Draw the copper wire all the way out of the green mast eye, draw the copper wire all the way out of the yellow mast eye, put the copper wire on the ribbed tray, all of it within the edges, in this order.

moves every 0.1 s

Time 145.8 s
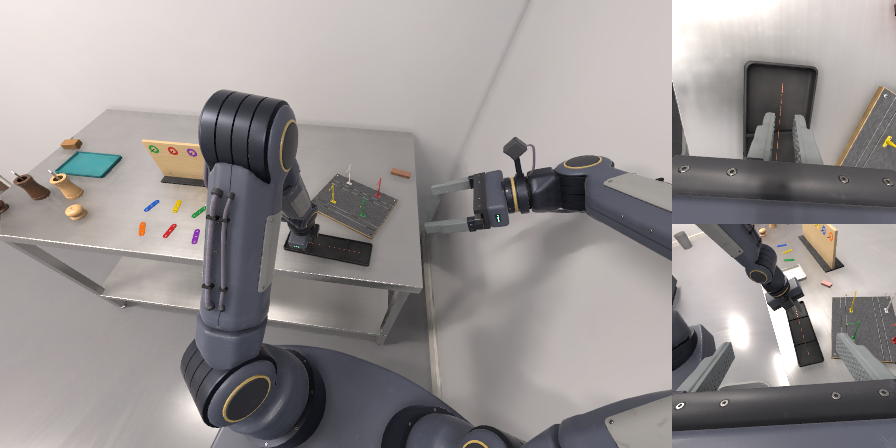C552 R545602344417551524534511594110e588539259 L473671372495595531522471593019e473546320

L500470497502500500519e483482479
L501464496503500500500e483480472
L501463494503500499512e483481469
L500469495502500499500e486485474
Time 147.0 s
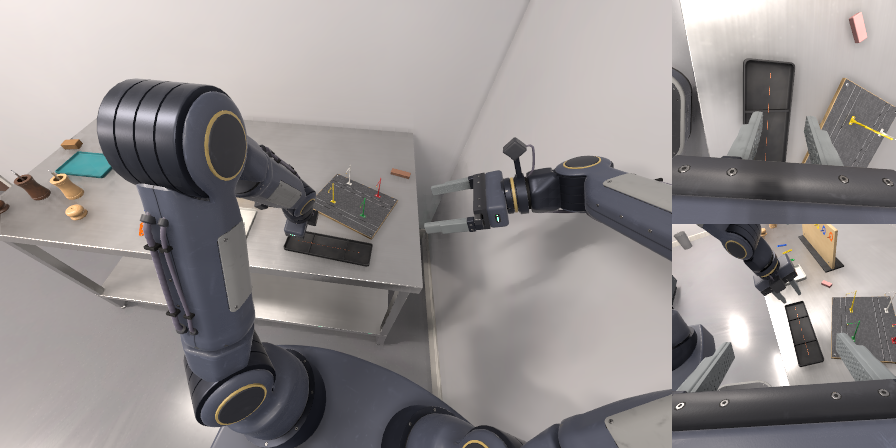C552 R545603344417551524534511593110e588539259 L474653370495593536522466591045e463535305

hold
hold
hold
hold
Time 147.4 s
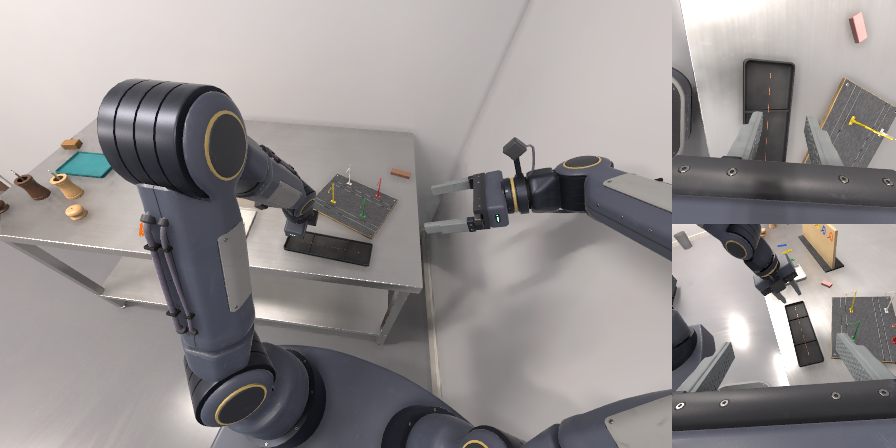C552 R545603344417551524534511594110e588539259 L474653370495593536522466591045e463535305

done
